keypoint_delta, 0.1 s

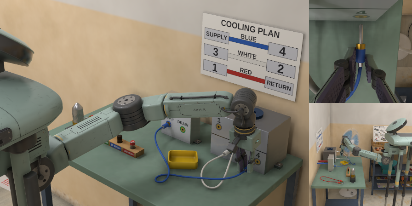R 292 863 1377, 13 98 15, 75 0 -66, 14. Base. Camera 917, 0 42 91, 100 0 0

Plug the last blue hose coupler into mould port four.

R503500504511500491489500510 B500500500
